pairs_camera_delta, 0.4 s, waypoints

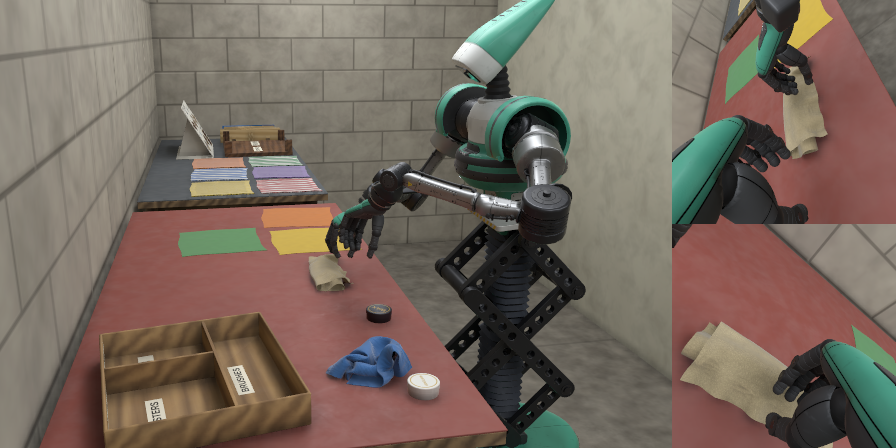R 22 78 1813, -8 96 26, -98 -3 -17, 20, tips 15 29 124, 21 64 126, 4 65 125, -13 65 122, -28 67 109. L 66 60 1613, -16 97 18, 49 23 -84, 50, tips 15 -14 125, 21 -80 126, 4 -79 125, -13 -80 122, -27 -82 109. Base. Camera 641, 0 -96 -28

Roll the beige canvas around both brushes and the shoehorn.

R: position x=+14 y=+17 z=+6 rotation rx=+1.4 ry=+1.9 rz=-6.7 grip=+1 thumb thumb_x=+0 thumb_y=+0 thumb_z=+0 index index_x=+0 index_y=+0 index_z=+0 middle middle_x=+0 middle_y=+0 middle_z=+0 ring ring_x=+0 ring_y=+0 ring_z=+0 little little_x=+0 little_y=-1 little_z=+0 | L: position x=+0 y=+0 z=+0 grip=+1 thumb thumb_x=+0 thumb_y=+0 thumb_z=+0 index index_x=+0 index_y=+0 index_z=+0 middle middle_x=+0 middle_y=+0 middle_z=+0 ring ring_x=+0 ring_y=+0 ring_z=+0 little little_x=+0 little_y=+0 little_z=+0 | base forward=+0 left=+0 turn_left=+0.0
